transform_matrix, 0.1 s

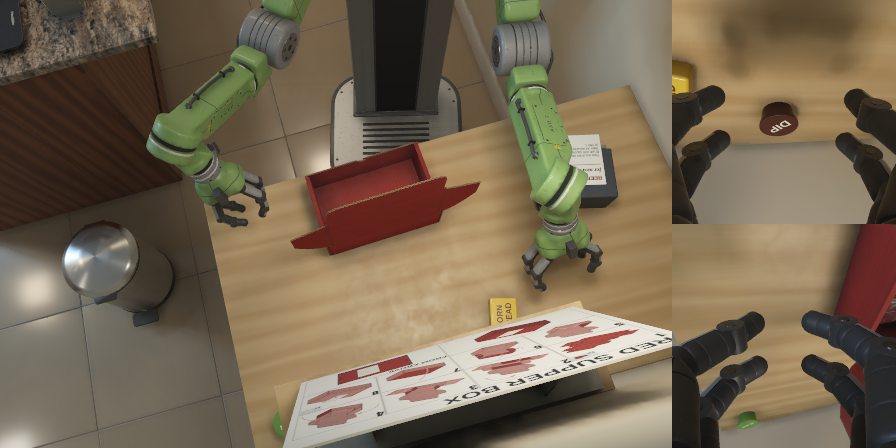R 531 -321 131, 21 33 -92, -36 90 25, 25, tips 18 -21 147, 18 20 146, -18 21 147, -18 -21 146. L 651 299 97, 36 25 -90, -34 93 12, 83, tips 19 50 147, 18 -49 147, -18 -50 146, -18 49 147. Base. Camera 903 -55 1253, -29 -8 -95, -1 100 -8
right matrix: -0.911 -0.357 0.208 0.531 -0.277 0.901 0.335 -0.321 -0.307 0.247 -0.919 0.131; gripper: 0.025; thumb: 0.018 -0.021 0.147; index: 0.018 0.020 0.146; middle: -0.018 0.021 0.147; ring: -0.018 -0.021 0.146
left matrix: -0.866 -0.343 0.363 0.651 -0.267 0.932 0.245 0.299 -0.422 0.116 -0.899 0.097; gripper: 0.083; thumb: 0.019 0.050 0.147; index: 0.018 -0.049 0.147; middle: -0.018 -0.050 0.146; ring: -0.018 0.049 0.147
base: 0.000 0.000 0.000

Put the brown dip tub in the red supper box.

right matrix: -0.911 -0.357 0.208 0.531 -0.277 0.900 0.336 -0.321 -0.307 0.248 -0.919 0.131; ring: -0.018 -0.020 0.147
left matrix: -0.794 -0.481 0.371 0.713 -0.424 0.876 0.228 0.317 -0.435 0.024 -0.900 0.094; ring: -0.018 0.050 0.147
